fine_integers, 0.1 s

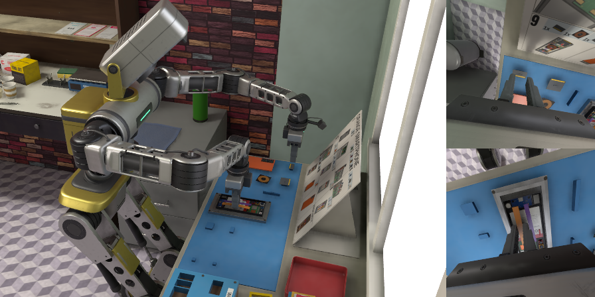R 403 -3 35, 0 0 -100, -1 100 0, 11. L 544 286 55, 0 0 -100, 1 -100 0, 23. Base. Camera 658 -1200 994, -21 82 -53, 97 26 2
40280,-262,3451,-106,31403,-39,1090,54414,28647,5490,-31406,-166,3,2289,0,0,0

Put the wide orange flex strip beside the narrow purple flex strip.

40272,-261,3061,-96,31403,-41,796,54405,28650,5483,-31406,-165,4,2289,-15,2,-1
